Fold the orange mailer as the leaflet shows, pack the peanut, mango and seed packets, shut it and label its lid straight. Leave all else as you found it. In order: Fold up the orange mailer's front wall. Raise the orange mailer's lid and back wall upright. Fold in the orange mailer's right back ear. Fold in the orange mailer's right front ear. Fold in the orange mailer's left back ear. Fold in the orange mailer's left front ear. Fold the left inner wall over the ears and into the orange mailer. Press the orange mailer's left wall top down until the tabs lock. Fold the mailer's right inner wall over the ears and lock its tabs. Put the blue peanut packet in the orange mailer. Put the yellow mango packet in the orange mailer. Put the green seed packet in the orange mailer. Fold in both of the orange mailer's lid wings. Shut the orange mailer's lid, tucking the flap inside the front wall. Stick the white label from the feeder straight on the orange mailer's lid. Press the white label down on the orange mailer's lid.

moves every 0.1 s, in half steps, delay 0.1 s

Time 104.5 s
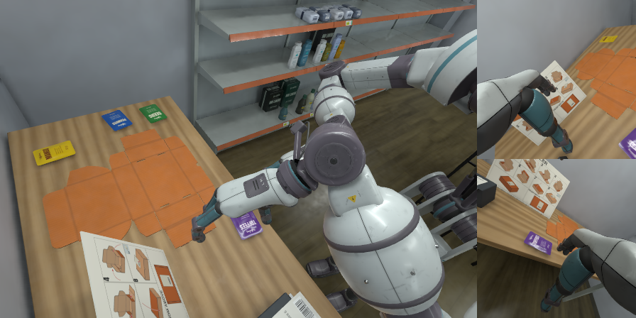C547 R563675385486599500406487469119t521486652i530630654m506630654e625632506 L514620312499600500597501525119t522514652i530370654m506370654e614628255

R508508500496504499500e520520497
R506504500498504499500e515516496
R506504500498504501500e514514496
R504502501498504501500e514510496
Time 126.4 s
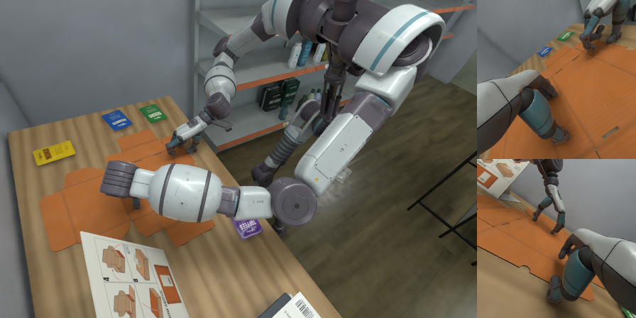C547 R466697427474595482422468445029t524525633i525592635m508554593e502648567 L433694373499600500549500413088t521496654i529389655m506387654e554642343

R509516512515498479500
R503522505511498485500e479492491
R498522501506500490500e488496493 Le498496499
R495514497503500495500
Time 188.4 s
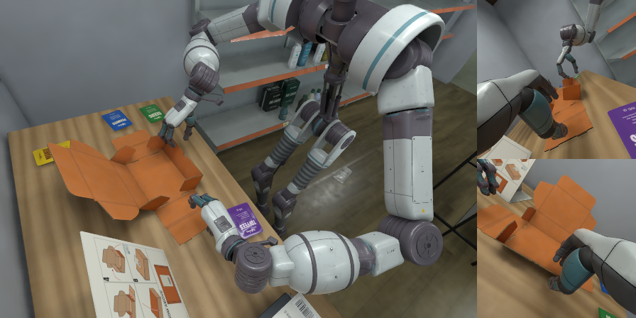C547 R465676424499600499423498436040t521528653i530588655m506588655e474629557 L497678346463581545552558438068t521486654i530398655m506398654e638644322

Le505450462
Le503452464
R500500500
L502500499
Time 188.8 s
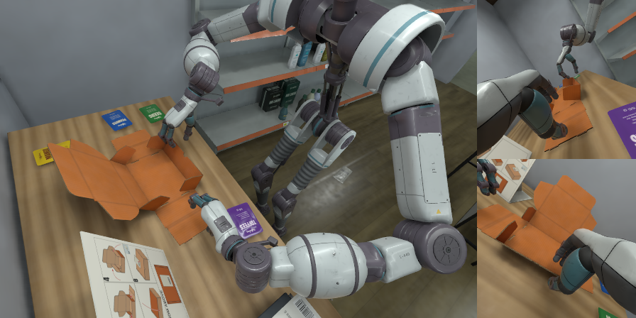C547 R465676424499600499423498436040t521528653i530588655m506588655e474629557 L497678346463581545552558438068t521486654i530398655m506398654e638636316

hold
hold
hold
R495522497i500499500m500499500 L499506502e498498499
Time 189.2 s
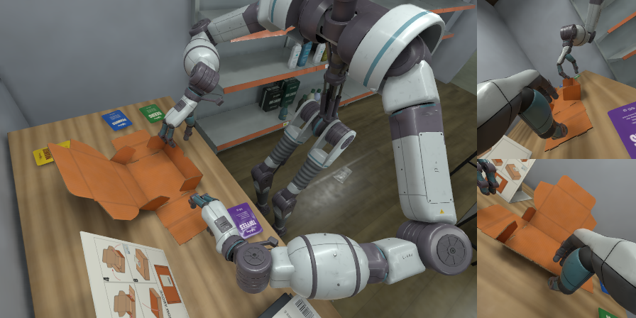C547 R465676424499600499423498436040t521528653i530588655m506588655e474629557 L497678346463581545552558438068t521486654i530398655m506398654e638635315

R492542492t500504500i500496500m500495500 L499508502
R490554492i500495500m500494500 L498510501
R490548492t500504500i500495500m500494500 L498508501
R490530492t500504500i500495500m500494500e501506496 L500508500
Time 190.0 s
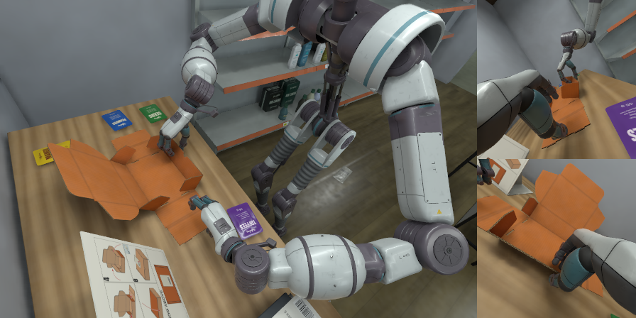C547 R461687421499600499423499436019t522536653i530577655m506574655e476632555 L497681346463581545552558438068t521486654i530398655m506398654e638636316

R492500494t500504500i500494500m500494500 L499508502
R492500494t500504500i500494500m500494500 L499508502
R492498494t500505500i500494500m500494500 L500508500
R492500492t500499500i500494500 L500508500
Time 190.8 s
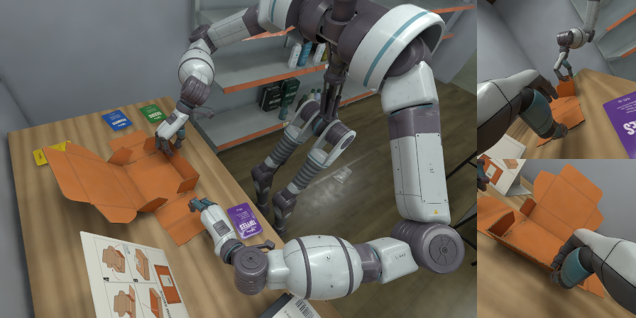C547 R458687419499600499423498436001t522543653i530565654m506565654e475633553 L497685347463581545552558438068t521486654i530398655m506398654e637638317

R498498499m501491495 L501508502
R495484495m501490495 L501508502
R490468492 L500508500
R487460489i501486493 L500510500
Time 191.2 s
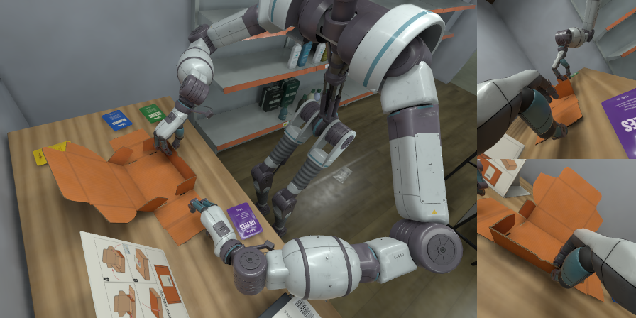C547 R457684418499600499423498436000t521546652i528564653m506564654e474633552 L497686347463581545552558438068t521486654i530398655m506398654e637639317

R486458487i501485493 L497510503
R484460486 L489506513
R484464486 L479500524e484504500
R489478490 L475498529e481504499
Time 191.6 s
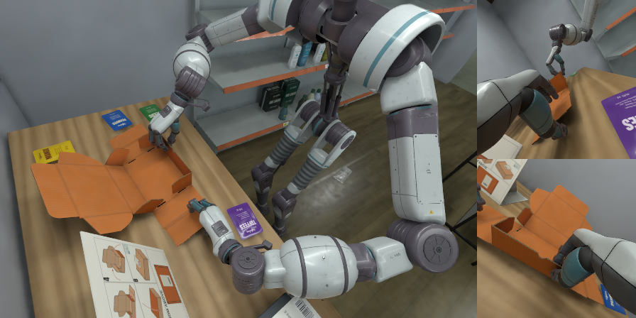C547 R454675415499600499423498436000t522547651i530564653m506564654e470631548 L495688350463581545552558438068t521486654i530398655m506398654e635640318

R498494499 L476498527
R508516506 L485494521501500502500
R514532513e510502516 L493486512
R518542514e513504517 L496484507502500501500
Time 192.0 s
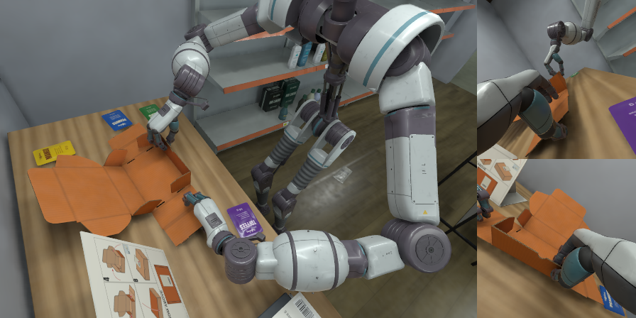C547 R454676415499600499423499436000t522547651i530564653m506564654e470631548 L491687354462581545552559438070t521488653i530398655m506398654e632641318

R518544512 L493482506502500501500t500498500
R513546511 L493484506502500501500
R511542510 L493484506502500501500t500497499
R508528506 L496484507502500501500
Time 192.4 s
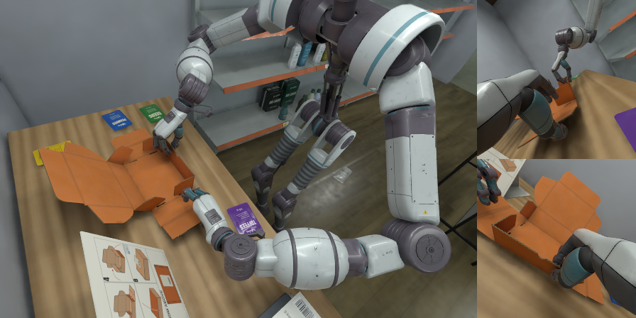C547 R457685418499600499423498436000t522546652i530564653m506564654e474633551 L490683355462580546551560439069t521487653i530398655m506398654e632641318

L494480508503500503500t500498500
L486466518
L477450531e486488487
L470444543495500495500e474474478
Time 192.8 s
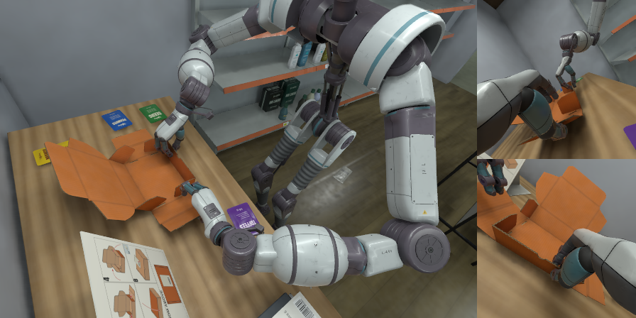C547 R458687418498600499423498436000t522546652i530564653m506564654e475634552 L487675359460579548550562440069t521487653i530398655m506398654e630640317

L465450548489500490500e462466473
Rt501522492m501490495 L460454554482500486500
L459464556478500481500
L455470559476500479500t501497500
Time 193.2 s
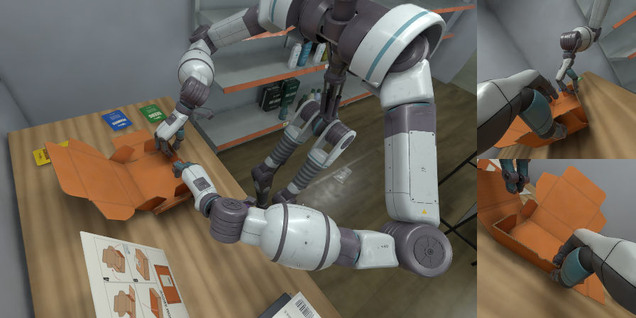C547 R458687418498600499423498436000t522546652i530564653m507564654e475634552 L481667368467586539555551434069t521487653i530398655m506398654e623634313

L454480562476500479500
L453488560474500480500
L461496547479500483500e414474495
L497502503498500499500
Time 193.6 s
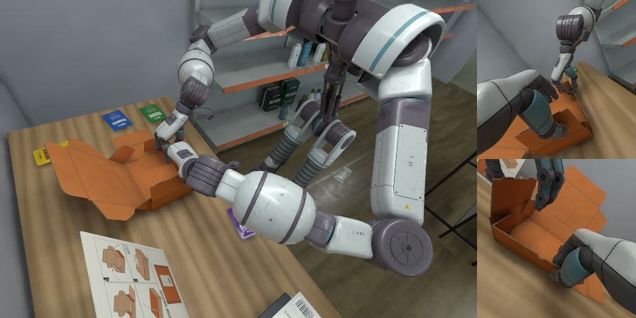C547 R458687418498600499423498436000t522546652i530564653m507564654e475634552 L471664382483596521561528426068t521486653i530398655m506398654e600625309

L536508456518500514500
L563510426526500522500
L568508418524500523500
L572502419511498512500t500500501e602490496
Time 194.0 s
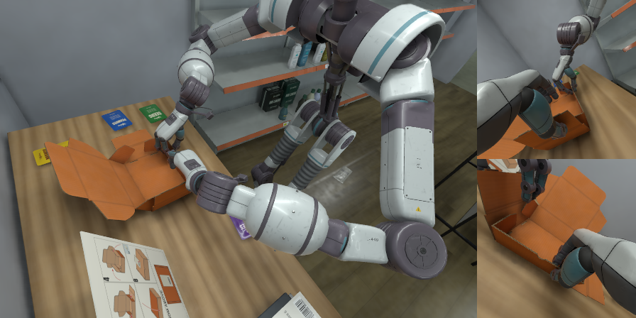C547 R458687418498600499423498436000t522546652i530564653m507563654e475634552 L481665370471589534557545431067t522485653i530398655m506398654e618628309

L577496424499498498500t500501500e586460482
L579494422494500493500e577448480
L581502421494502493500
L577510416495502495500t500501500
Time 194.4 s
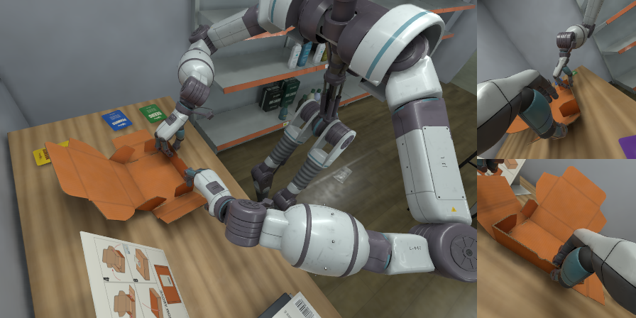C547 R458687418499600498423498436000t522546652i530564653m507563654e475634552 L495665356472591532558543430067t522486653i530398655m506398654e632622306

L568514420
L543512450
hold
hold
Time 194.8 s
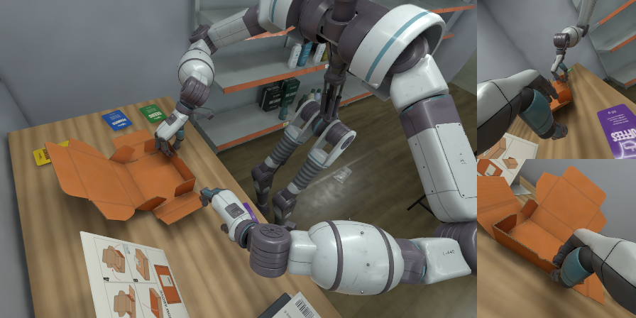C547 R458687418499600499423498436000t522546652i530564653m507563654e475634552 L507667343474591531558541429068t521486653i530398655m506398654e644616305

hold
L499500498
hold
L499500498
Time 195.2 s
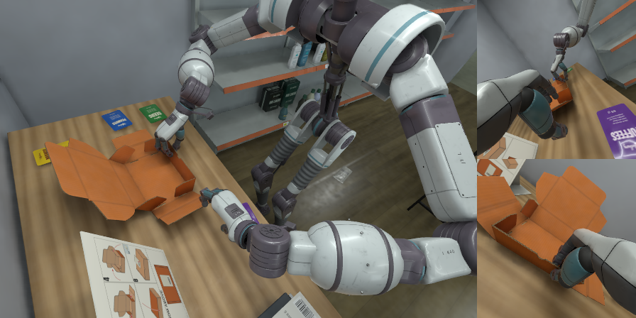C547 R458687418499600499423498436000t522546652i530564653m507563654e475634552 L507667343474592531558540429068t521486653i530398655m506398654e644616305

L499500496
hold
hold
hold
R503506503t501511496i499493497m500495497
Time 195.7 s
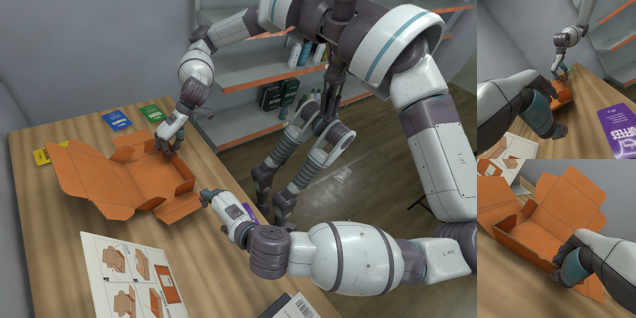C547 R458687418499600499423498436000t522546652i530564653m507563654e475634552 L507667342474592531558540429068t521486653i530398655m506398654e644616305

R506506507t500499500i500499500m500499500
R508506508i500501500m500501500
R506504507
R506502507t500501500i500501500m500502500
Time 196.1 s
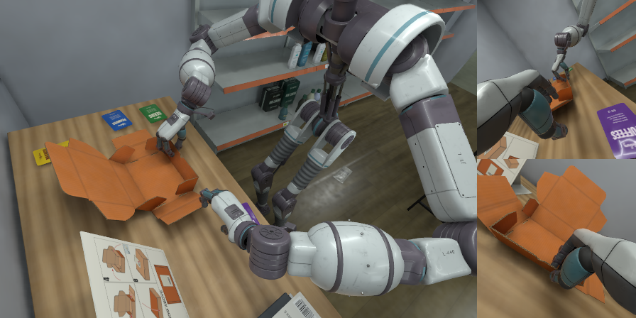C547 R459688419499600499423498436002t522542653i530565653m507565654e475634553 L506667342474592531558540429068t521486653i530398655m506398654e644616305

R506502507i500501500
R508500506t500497499i500506500m500506500
R508494506t499492500i500514501m500515501
R508460506t499487500i500518500m499517500
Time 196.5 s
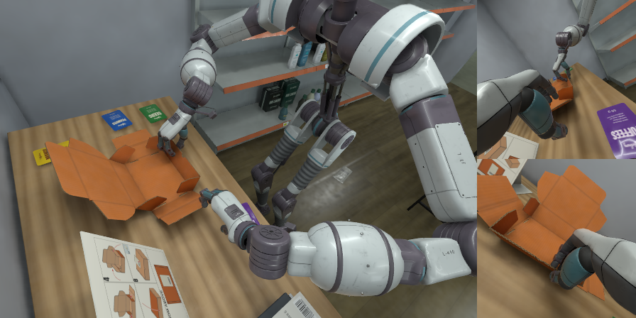C547 R461688421499600499423498436008t522541652i530569654m507569654e476634554 L506667342474592531558540429068t521486653i530398655m506398654e644616305

R506426507t499487501i500515501m499515501e480472503
R503414503498500499500t500488500i499511500m499511500e476464504
R494426502494500493500t500489500i499509500m499510500 L495500505
R476452496486502485500t500489500i500510500m500510500 L469488531497500497500e467502492
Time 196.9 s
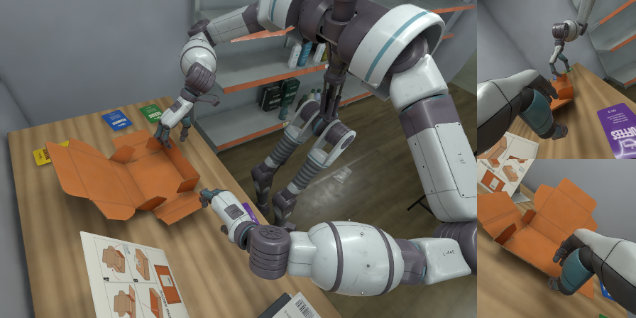C547 R462673421499600497423498436043t521525653i530588654m506588654e473629555 L506667342474592531558540429068t521486653i530398655m506398654e644616305

R463476491477502477500t500489500i500511500m500511500 L440476557492502492500e433506488
R452494490473502474500t500489500i500511500m500511500 L423470571487504491500e411510490
R448502489469504475500t500489500i500511500m500511500 L422472572487504491500e401510493
R451508488469504475500t500489500i500511500m500511500 L422480572487502489500
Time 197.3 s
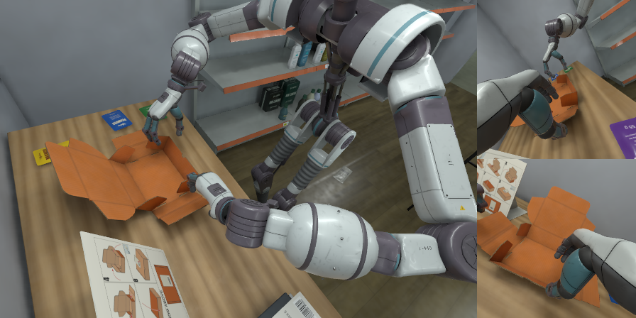C547 R454668419514597481422499437070t521512653i530602654m506602654e473623561 L494662354480595526559533426068t521486653i530398655m506398654e632617304

R453504485469504475500t500489500i500510500m500510500 L421488570487502489500
R451504486469504475500t500494500 L419498569485500489500
R451508488469504475500t500498500 L419510569484500488500
R451508488471504475500t500501500 L417512569482500488500e376502522
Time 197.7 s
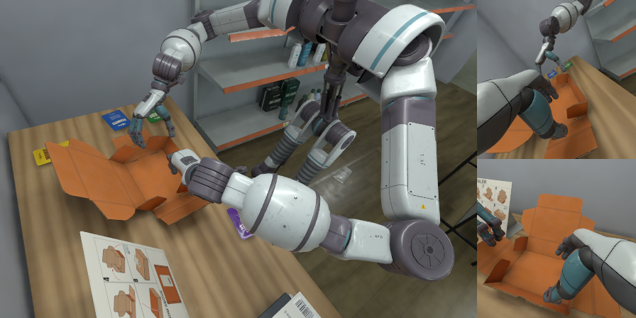C547 R445669415530587461421500439093t521500653i530613654m506613654e475621565 L478661368488598516560520423068t521486653i530398655m506398654e608620305

R451508488471504475500 L417514569482500488500e375496528
R451506486469504475500 L418518567482500488500e377496536
R451510486469504475500 L423528563485500489500e385502542
R451510486469504475500 L442550548488500493500
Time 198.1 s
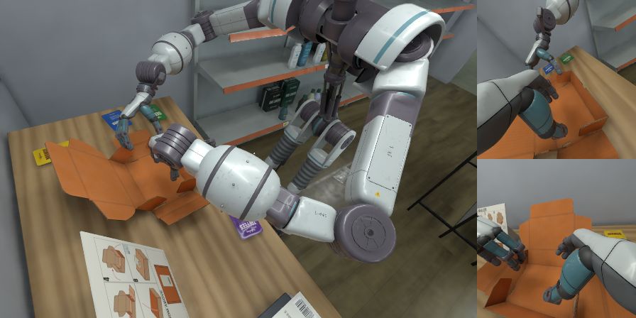C547 R436669412543570443420502440092t521501653i530614654m506614654e475621565 L461665383498600504561504421068t521486653i530398655m506398654e581620311

R453508485471504475500 L464574530491500496500
R454506483471504476500 L487590514
R456506482471504476500 L499592502
R466510488474504480500e527564462 L503588497
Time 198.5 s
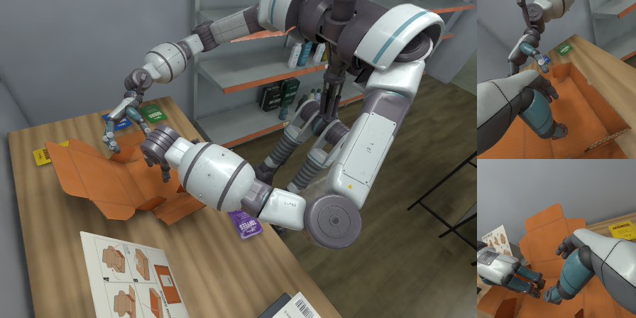C547 R426670408553548430419503442092t521501653i530614654m506614654e477630560 L454680389502600498561497421068t521486653i530398655m506398654e569625319

R476514494481504482500e523550469 L502578499
R493520504491502488500e521532486 L502558499
R511528512496502493500e519520501 L502542501
R521518515 L503528497
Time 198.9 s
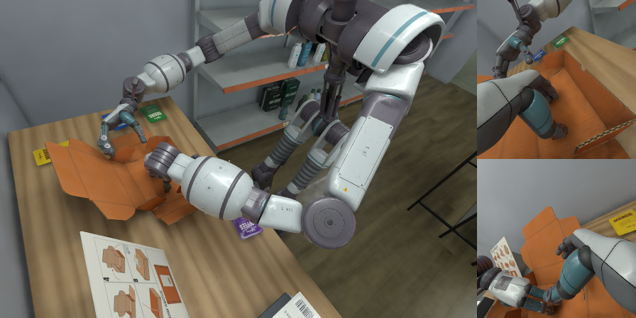C547 R423673408556533424418506442092t521501653i530614654m506614654e482641553 L454693389501600499561499421067t521486653i530399654m506399654e570632323

R525518518500500500500 Lm499498501
R523510517499500502500
R523508517497500505500 Li500498501
R525506516497500503500
